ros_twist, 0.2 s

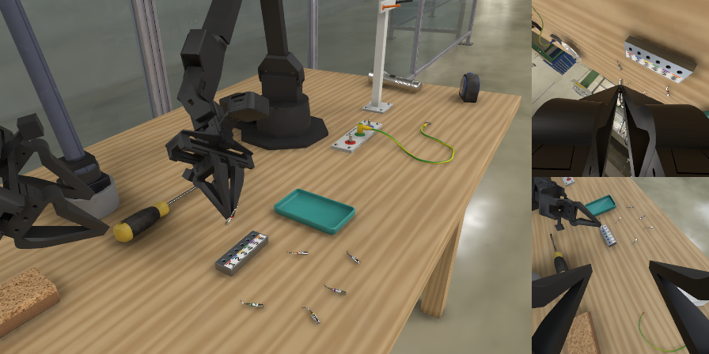R 309 -120 183, 17 67 -73, 95 -30 -6, 66. L 298 73 79, 74 -39 -55, 4 83 -55, 4. Camera 685 -253 408, -60 63 -49, 74 67 -5

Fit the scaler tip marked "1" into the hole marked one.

right_twist: {linear: {x: 0.000, y: 0.000, z: 0.000}, angular: {x: 0.00, y: 0.00, z: 0.00}}
right_gripper: {position: 0.066}
left_twist: {linear: {x: -0.011, y: -0.046, z: -0.007}, angular: {x: 0.97, y: -0.74, z: -0.97}}
left_gripper: {position: 0.001}
